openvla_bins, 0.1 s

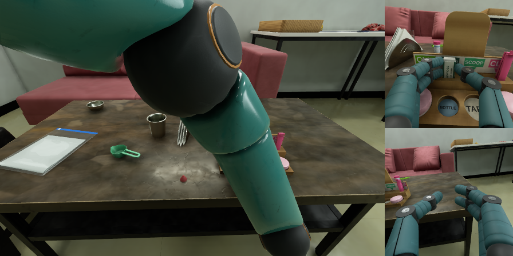R 447 114 279, 8 -52 85, 100 6 -5, 21, tips 0 -20 146, 12 18 147, -12 18 146. L 146 48 466, 1 -52 86, 100 0 0, 17, tips 0 18 145, 12 -17 146, -12 -17 146. Base. Head 14 32. Camera 340, 0 -85 -52

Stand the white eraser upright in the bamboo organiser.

128 128 128 128 128 128 41 128 128 128 128 128 128 128 128 128 128 128 128 128 128 128 38 128 130 128 128 125 128 128 125 128 128 128 128 128 128
